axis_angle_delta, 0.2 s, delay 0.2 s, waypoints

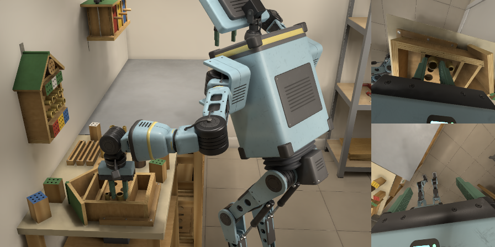R 399 -166 1175, 0 0 -100, 0 -100 0, 110. L 88 701 872, -1 0 -100, 73 68 -1, 30. Base. Camera -837 1251 1665, 66 -61 -45, -68 -73 -1

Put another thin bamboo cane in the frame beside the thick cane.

right position: 0.0 0.0 0.0; rotation: -0.48 0.87 0.10 0.1
left position: 1.5 -1.4 3.0; rotation: -0.95 -0.31 -0.03 0.1
base: 0.0 0.0 0.0
